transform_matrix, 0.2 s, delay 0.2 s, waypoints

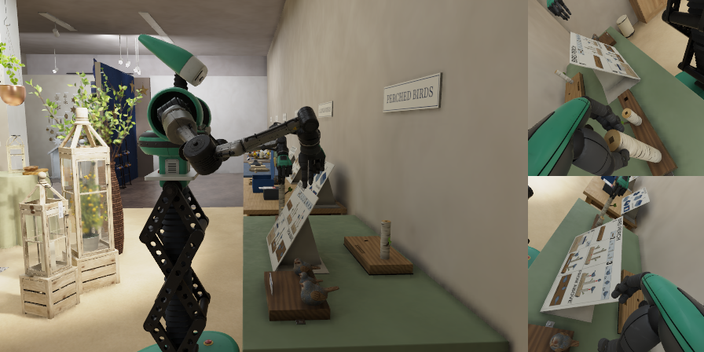R 452 -427 1126, -1 0 -100, 30 95 -1, 61, tips 14 9 124, 24 85 125, 6 85 125, -10 40 66, -22 39 59. L 450 334 1018, 0 -1 -100, 1 100 -1, 25, tips 15 -26 124, 24 -64 125, 7 -67 126, -10 -41 65, -21 -39 59. Base. Camera 247 -1636 1309, 6 99 -13, 100 -6 0
right matrix: -0.955 0.297 -0.006 0.452 0.297 0.955 -0.005 -0.427 0.004 -0.006 -1.000 1.126; gripper: 0.061; thumb: 0.014 0.009 0.124; index: 0.024 0.085 0.125; middle: 0.006 0.085 0.125; ring: -0.010 0.040 0.066; little: -0.022 0.039 0.059
left matrix: -1.000 0.005 0.002 0.450 0.005 1.000 -0.008 0.334 -0.002 -0.008 -1.000 1.018; gripper: 0.025; thumb: 0.015 -0.026 0.124; index: 0.024 -0.064 0.125; middle: 0.007 -0.067 0.126; ring: -0.010 -0.041 0.065; little: -0.021 -0.039 0.059
base: 0.000 0.000 0.000

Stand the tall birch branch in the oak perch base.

right matrix: -0.952 0.305 -0.004 0.452 0.305 0.952 -0.003 -0.427 0.003 -0.005 -1.000 1.126; gripper: 0.062; thumb: 0.015 0.009 0.124; index: 0.024 0.086 0.125; ring: -0.010 0.040 0.065; little: -0.021 0.039 0.059
left matrix: -1.000 0.005 0.003 0.451 0.005 1.000 -0.008 0.334 -0.003 -0.008 -1.000 1.045; gripper: 0.008; thumb: 0.017 -0.048 0.118; index: 0.023 -0.055 0.122; middle: 0.006 -0.053 0.120; ring: -0.010 -0.041 0.061; little: -0.020 -0.039 0.055
